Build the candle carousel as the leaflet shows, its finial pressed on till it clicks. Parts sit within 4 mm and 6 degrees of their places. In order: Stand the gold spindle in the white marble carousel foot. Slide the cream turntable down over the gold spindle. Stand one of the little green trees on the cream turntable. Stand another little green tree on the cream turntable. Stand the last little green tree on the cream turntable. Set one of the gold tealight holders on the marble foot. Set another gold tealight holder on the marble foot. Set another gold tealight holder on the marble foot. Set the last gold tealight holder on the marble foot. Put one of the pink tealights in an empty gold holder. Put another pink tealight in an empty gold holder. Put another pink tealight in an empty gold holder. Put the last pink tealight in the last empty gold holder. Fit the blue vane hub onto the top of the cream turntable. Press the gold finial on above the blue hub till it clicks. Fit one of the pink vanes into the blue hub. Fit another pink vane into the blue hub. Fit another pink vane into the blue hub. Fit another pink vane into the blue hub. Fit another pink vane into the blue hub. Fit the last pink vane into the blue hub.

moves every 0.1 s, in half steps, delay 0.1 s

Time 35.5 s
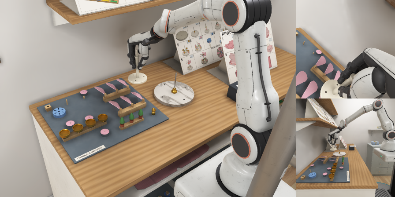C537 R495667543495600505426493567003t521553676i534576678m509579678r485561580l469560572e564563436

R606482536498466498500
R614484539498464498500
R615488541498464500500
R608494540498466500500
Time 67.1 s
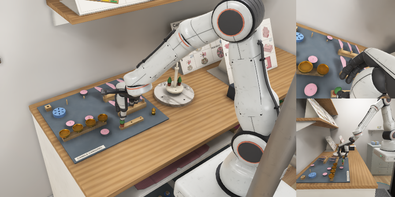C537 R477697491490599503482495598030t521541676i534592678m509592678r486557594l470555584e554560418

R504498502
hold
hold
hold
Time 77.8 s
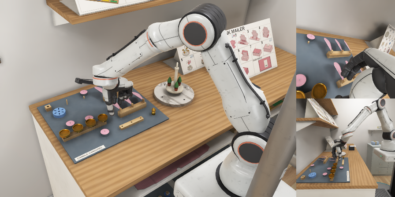C537 R466699502501600503517497599055t521528677i534604678m509604678r486558594l469556584e535571426

R454520482500492504500
R477512492500496504500
R496502498
hold
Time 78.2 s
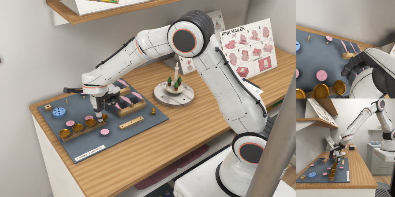C537 R455704498501600503507497600055t521528677i534604678m509604678r486558594l469556584e530575426

hold
hold
hold
R502496502
hold
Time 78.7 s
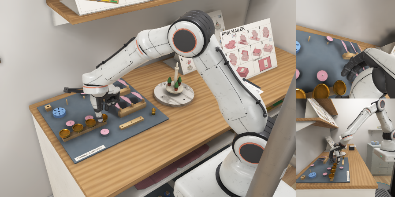C537 R455704498500600503508497600055t521528677i534604678m509604678r486558594l469556584e530575426

R502498502
hold
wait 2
R504512500
R504524500500502500500
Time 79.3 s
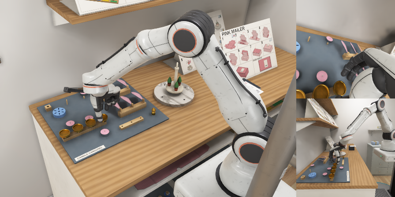C537 R455704498500600503508497600055t521528677i534604678m509604678r486558594l469556584e529576426

R504528500
R502518500
hold
hold
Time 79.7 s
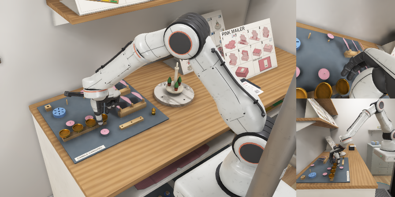C537 R455709498500600503509497600055t521528677i534604678m509604678r486558594l469556584e527578427

hold
Rt500506500i500495500m500495500
hold
Rt500505500i500495500m500495500
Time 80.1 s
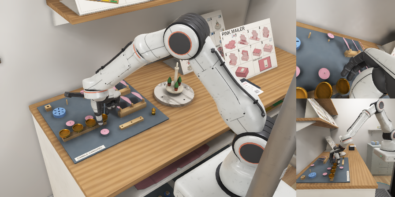C537 R455709498500600503509497600049t521531677i534602678m508602678r486558594l469556584e527578427

Rt500505500i500495500m500495500
Rt500504500i500495500m500495500
Rt500505500i500495500m500495500
Rt500499500i500498500m501500500
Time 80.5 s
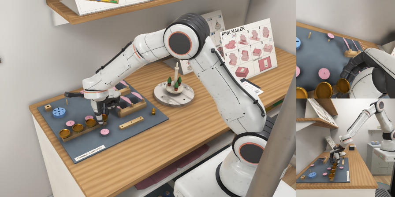C537 R455709498500600503509497600039t521535677i534596678m508596678r486558594l469556584e527578427

Rt500505499i500498499m500498499r500500499
Rt501510497i499496498m500496498r500500496l501501497
Rt501515497i499494499m500494498l501501496
R504494500t501513497i499494499r500500496
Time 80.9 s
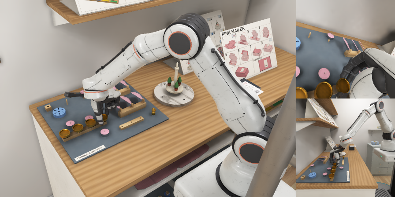C537 R455709498500600503509497600037t521537676i534595678m509596678r486558591l470556582e527578427

R502484500r500500496l501501497
R502474500r500500496l501501497
R502470500r500501496l501501497
R510466501r500501496l500501497
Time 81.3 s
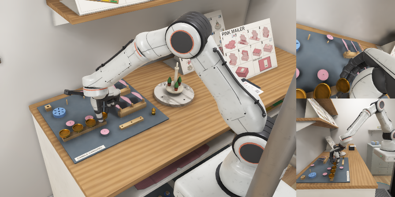C537 R455706498500600503509497600037t522537676i534595678m509596678r486558586l470557578e529577426

R525460506
R546458516r499501496l500501497
R565460528500504500500
R582464538500506500500r499501497l500501497
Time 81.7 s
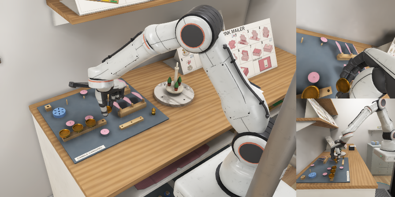C537 R462698500500600503509497600037t522537676i534595678m509596678r486559582l470559574e535572425

R599464545500510500500
R605468548500512500500r500502498l500500499
R605472550500512498500
R610474552500514498500
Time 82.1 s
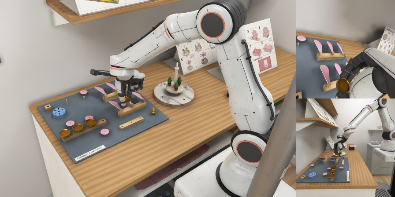C537 R483691510499600503516497599037t522537676i534595678m509596678r486560580l469559572e547565425

R607478550500516498500
R611480551500516498500
R609484550500516498500
R610488552502518498500
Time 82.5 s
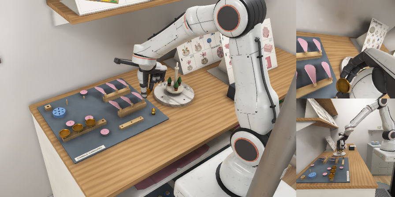C537 R506686521500600502527498596037t522537676i534595678m509596678r486561579l469559572e557561425

R608492552502520498500
R608500552502522498500
R605508550502522498500
R603524550502522498500
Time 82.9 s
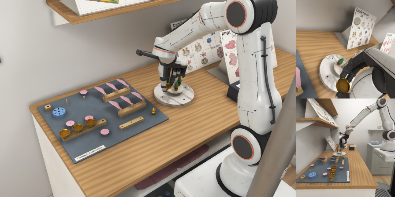C537 R533686534500600502543498590037t522537676i534595678m509596678r486561579l469559572e565560429

R593540549502522498500
R574554541502520498500
R551560531502516498500
R530558521502510498500
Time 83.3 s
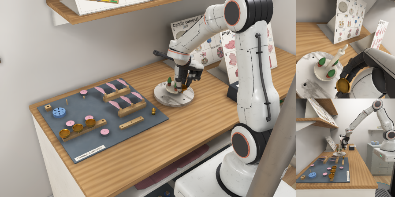C537 R549696542500600501554499584037t522537676i534595678m509596678r486561579l469559572e566563437

R515546515
R507530507
R502512502
hold
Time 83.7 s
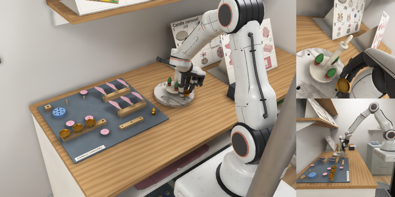C537 R552705545501600501556498583037t522537676i534595678m509596678r486561579l469559572e564568445

hold
R500498498502502500500
hold
hold
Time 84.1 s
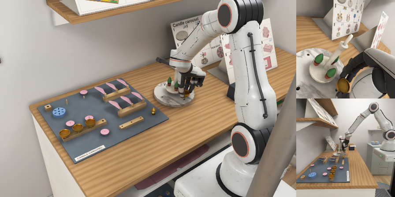C537 R552705545501600502557497582037t522537676i534595678m509596678r486561579l469559572e564568445

R500498498
hold
hold
R500498496
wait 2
R500498498
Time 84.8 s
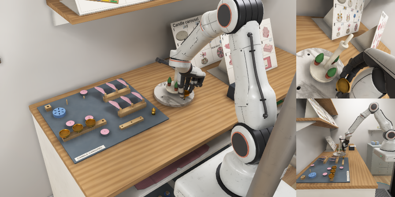C537 R552705545501600502557497582037t522537676i534595678m509596678r486561579l469559572e564568445

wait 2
R502504498502498500500
R502508496504498502500
R502510496504500502500
R502506498
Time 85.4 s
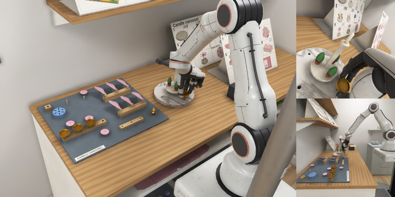C537 R552706544501600504556496583037t522537676i534595678m509596678r486561579l469559572e563568445

R500506498
R500506498
hold
hold
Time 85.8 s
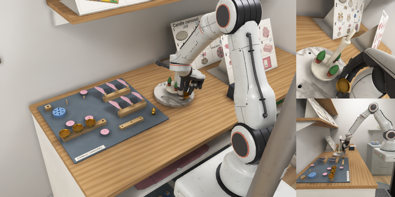C537 R552708544501600505557496582037t522537676i534595678m509596678r486561579l469559572e563569446

hold
R502506498
R502512498
R502512498
R502508498
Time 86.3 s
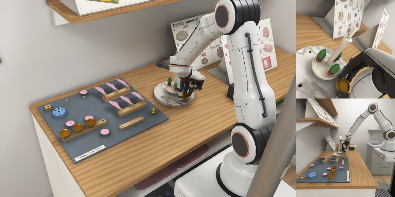C537 R552710544501600505556496582037t522537676i534595678m509596678r486561579l469559572e562570447

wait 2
Rt501508499i499495499m499495499
R500500498t500503500i500498500m500498500
R500498498t500499500i500501500m500501500
Rt500499500i500501500m501502500
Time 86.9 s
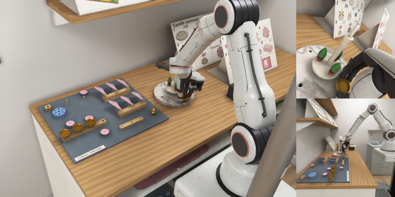C537 R552710544501600505557496582039t521536677i534596678m509596678r486561579l469559572e562570447

R502496498t500498500i500502500m500502500
R502492498t500498500i500502500m500502500
R502480498t500495500i500507500m500505500r500499502l500499502
R500466496t500494500i500507500m500506500r500496504l500500504
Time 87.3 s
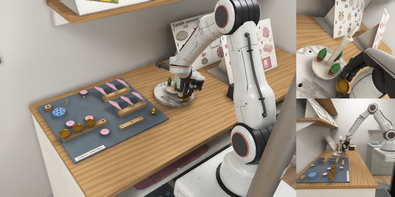C537 R552710544501600505556496582043t521534677i534598678m509599678r486561579l469559572e563570447

R495448492500498500500m500505500r500497508l500499505
R487438485500496500500r500499506l501497508
R471436469500490500500r500500504
R455440452498484500500r500500503l501499503
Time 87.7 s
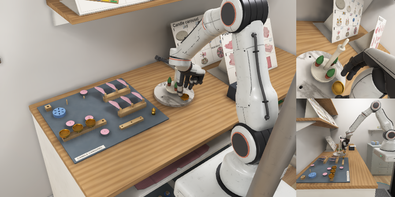C537 R548697541501600505553495584054t521529677i534605678m509605678r486557588l469556581e565564437

R436452438498478500500r500500503l501500503
R421468431498474500500r500500503
R410482426498472500500r500500503
R409492428498470500500r500500503
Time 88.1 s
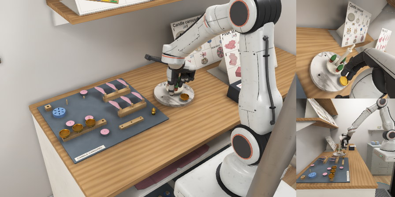C537 R534689529500600505540495592055t521529677i534605678m509605678r486557591l470556584e566559427

R407500433496470500500
R403504435496470500500
R401508437496470500500
R400508439498468502500
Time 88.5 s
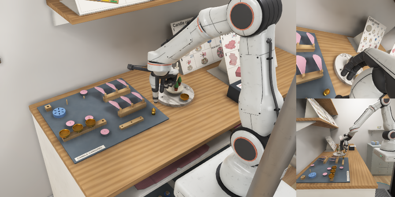C537 R510689513501600505516495599055t521529677i534605678m509605678r486557593l470556584e563558420

R396510444498468502500
R396512448496470502500
R395514450496468502500
R393516452498468502500
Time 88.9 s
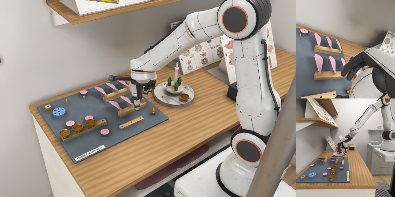C537 R490692503500600504496496600055t521529677i534605678m509605678r486557593l470556584e558559419

R395516456498468502500
R393516458498468502500
R392520462498468502500
R396522468498470502500
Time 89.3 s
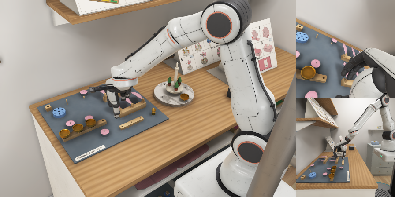C537 R464696493500600503469497595055t521529677i534605678m509605678r486557593l470556584e546564421

R407522475498478502500
R420522482500484504500
R439524488
R459522494500496504500
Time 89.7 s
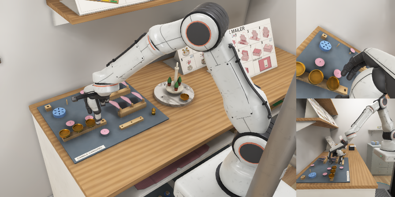C537 R447701489500600503458497591055t521529677i534605678m509605678r486557593l470556584e537569423

R480512500
R494502501
hold
hold
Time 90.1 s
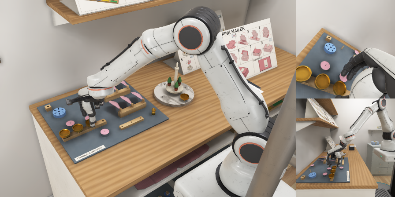C537 R443703489499600503457497590055t521529677i534605678m509605678r486557593l470556584e533572424

hold
hold
R504500502
hold
R504498502
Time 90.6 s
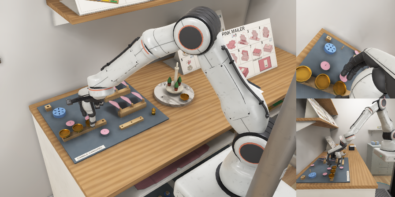C537 R443704489498600503457497590055t521529677i534605678m509605678r486557593l470556584e533572424

hold
hold
R504512500
R504524500498500500500
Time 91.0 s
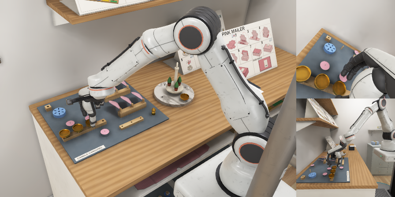C537 R443704489498600503457497590055t521529677i534605678m509605678r486557593l470556584e533573424

R504526500
R502516502500500500500
R502508500
hold
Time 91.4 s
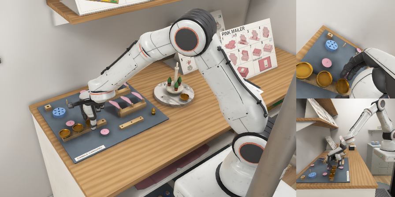C537 R443709489499600502457498590055t521529677i534605678m509605678r486557593l470556584e530575426

hold
hold
Rt500505500i500494500m500494500
hold
Rt500505500i500493500m500494500
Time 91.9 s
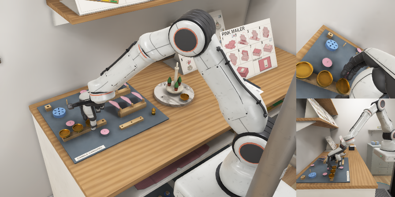C537 R443709489499600502457498590049t521531677i534601678m509601678r486557593l470556584e530575425

Rt500504500i500493500m500494500
Rt500504500i500493500m500494500
Rt500505500i500493500m500494500
R504498500t500503499i499498499m500499499
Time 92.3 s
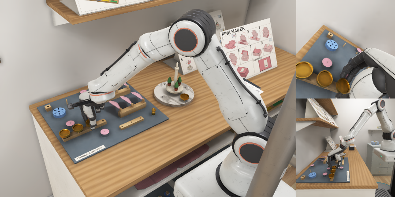C537 R443709489499600502457497590039t521534677i534594679m509595679r486557593l470556584e530575425

Rt500508498i499496498m500497498r500500497l501500498
Rt501513497i499494498m500495498r500500496l501500496
Rt501513497m500494498r500500496
R502492500t501513497i499493498r500500496l501501496
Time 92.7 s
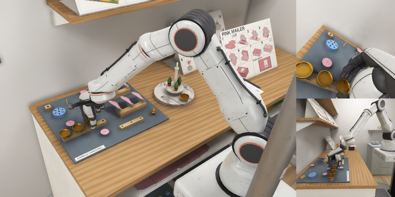C537 R443709489499600502457497590037t521536676i534594678m509595678r486557590l470556581e531575425

R502482500m499494498r500500496l501501497
R502474500r500501496l501501497
R504470500r500501496l500501497
R504460504
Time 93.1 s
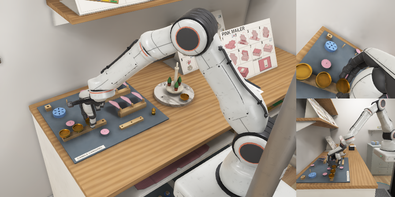C537 R443706489499600502457497590037t521536676i534594678m509595678r486557586l470557578e532574425

R505446512r499501496l500501497
R515434529
R527428552r499501497l500501497
R541432570
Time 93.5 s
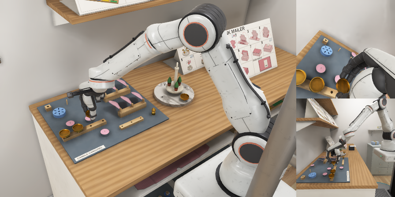C537 R445694493499600502457497590037t521536676i534594678m508595678r486558581l470559574e539568424

R552438585500498500500r500502499
R559446595
R566452598
R568460596500498500500r499502499
